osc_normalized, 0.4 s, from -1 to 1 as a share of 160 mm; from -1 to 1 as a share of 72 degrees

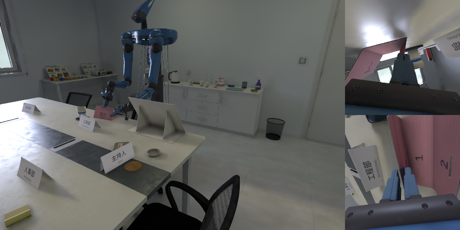R 561 -6 107, 53 15 -83, -80 -22 -55, 13. L 563 100 44, 44 -77 -46, 87 25 42, 1. Base. Camera 1469 1586 614, -72 -61 -33, -64 76 0

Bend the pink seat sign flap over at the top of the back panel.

[-0.014, -0.002, -0.011, 0.000, 0.000, 0.000, 1.00, 0.000, 0.000, 0.000, 0.000, 0.000, 0.000, 0.99, 0.000, 0.000, 0.000]
